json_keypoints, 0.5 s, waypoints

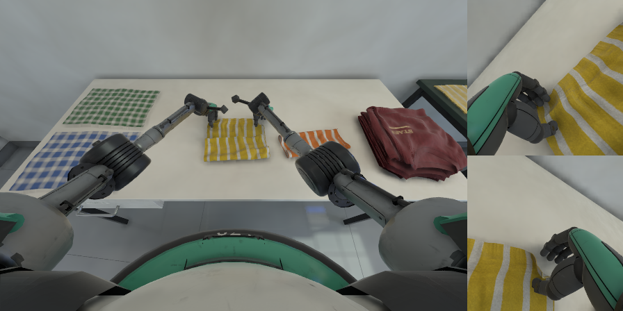R 666 -123 805, 4 -1 -100, 91 -41 4, 40, tips 15 19 124, 21 74 125, 4 74 126, -12 75 121, -28 76 109. L 665 102 799, 1 0 -100, -98 20 -1, 34, tips 15 -22 124, 21 -72 125, 4 -71 125, -12 -72 122, -27 -74 109. Base. Head 0 54. Camera 94 0 1368, 54 0 -84, 0 -100 0
{"right": {"points": [661.7, -121.7, 925.3, 639.1, -111.1, 804.2, 693.7, -135.9, 806.7], "thumb": [14.6, 19.1, 124.2], "index": [21.1, 74.2, 125.5], "middle": [4.0, 73.9, 125.6], "ring": [-12.2, 75.2, 121.3], "little": [-27.8, 76.4, 109.4]}, "left": {"points": [663.0, 102.5, 919.4, 638.1, 107.9, 799.0, 691.4, 97.0, 799.8], "thumb": [14.8, -22.2, 124.3], "index": [20.9, -71.8, 125.3], "middle": [4.0, -71.5, 125.1], "ring": [-12.2, -72.0, 121.5], "little": [-27.4, -74.0, 108.9]}, "base": [0.0, 0.0, 0.000], "head": [-0.001, 0.947]}

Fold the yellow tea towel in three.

{"right": {"points": [661.8, -121.9, 925.2, 640.1, -111.7, 804.1, 692.9, -135.7, 806.5], "thumb": [14.6, 21.5, 124.2], "index": [21.1, 71.7, 125.5], "middle": [4.0, 71.0, 125.6], "ring": [-12.1, 73.3, 121.3], "little": [-27.8, 74.5, 109.4]}, "left": {"points": [662.3, 103.0, 914.0, 638.3, 108.3, 793.6, 689.8, 97.7, 794.4], "thumb": [14.8, -24.7, 124.2], "index": [20.9, -69.3, 125.3], "middle": [4.1, -69.0, 125.0], "ring": [-12.2, -69.5, 121.5], "little": [-27.4, -71.6, 108.9]}}
